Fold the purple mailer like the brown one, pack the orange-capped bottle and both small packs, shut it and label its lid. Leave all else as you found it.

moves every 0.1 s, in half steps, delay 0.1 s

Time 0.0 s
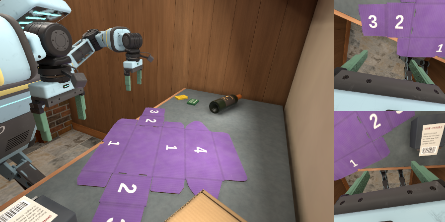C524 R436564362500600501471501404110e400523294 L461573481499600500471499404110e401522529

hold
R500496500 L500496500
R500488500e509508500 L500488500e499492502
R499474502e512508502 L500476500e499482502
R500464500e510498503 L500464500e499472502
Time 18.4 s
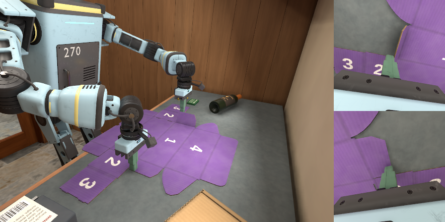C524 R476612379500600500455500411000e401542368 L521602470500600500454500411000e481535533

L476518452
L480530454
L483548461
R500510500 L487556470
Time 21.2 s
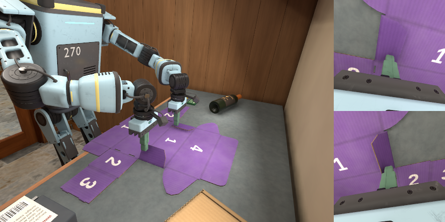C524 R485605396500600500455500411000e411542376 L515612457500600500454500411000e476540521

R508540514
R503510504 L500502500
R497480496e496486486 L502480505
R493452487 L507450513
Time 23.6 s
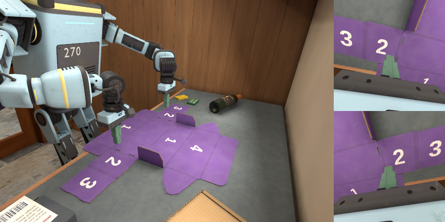C524 R453600397500600500455500411000e385539359 L499602488500600500455500411000e481539562

R405556511 L450558593
R427554507 L463556571
R464546503 L482548531
R491532500 L495536504
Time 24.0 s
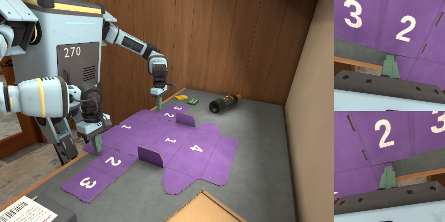C524 R438611398500600500455500411000e374541357 L491613502500600499455500411000e475543576

R502516501
hold
hold
R502512497 L490508490
L481506480
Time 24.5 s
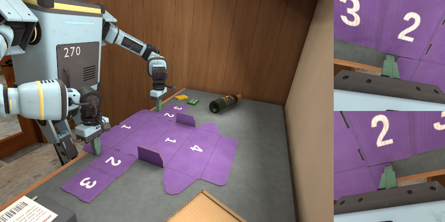C524 R438612398500600500455500411000e374541357 L491614502500600500455500411000e475543575

L480498479
L486490485
L496480491
L497472489
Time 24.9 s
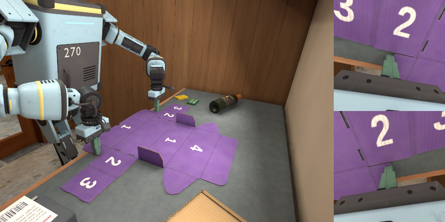C524 R438612398500600500455500411000e374541357 L488613500500600501455501411000e475544574

L495468484
L492466477
L487466470
L484468463
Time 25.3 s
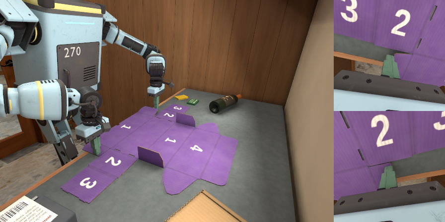C524 R438612398500600500455500411000e374541357 L487607498501600501455501411000e477542572

L479476456e511494467
R503512499 L476486450
L471500442
L475506447
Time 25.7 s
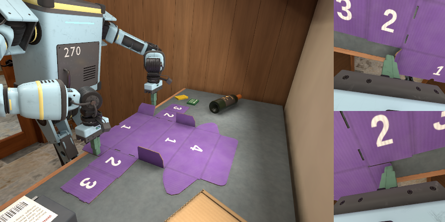C524 R438612398500600500455500411000e374541357 L483602490500600500454500411000e479542565

L477516451
L480530454
L483548461
R500510496 L487554470
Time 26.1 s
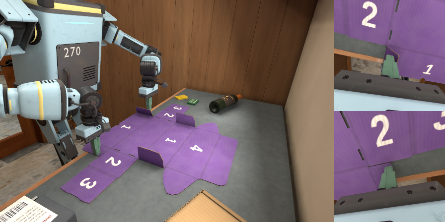C524 R438612398500600500455500411000e374541357 L477607480500600500454500411000e478547555

R495498484 L494538483
R487486470
R487494470 L501506498
R491510479
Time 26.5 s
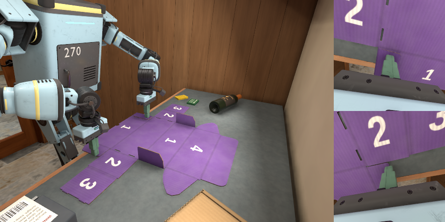C524 R437610394500600500455500411000e370539356 L476612477500600500454500411000e476549553

R496518491
R503514499
R508508511
R512504520
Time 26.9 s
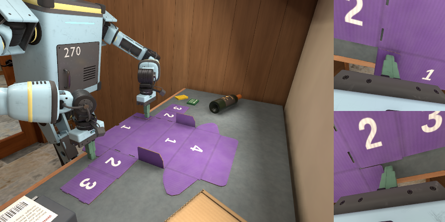C524 R436613392500600500455500411000e370539356 L476612477500600500454500411000e476549553

R512498520
R508490514
R508480514
R507472516
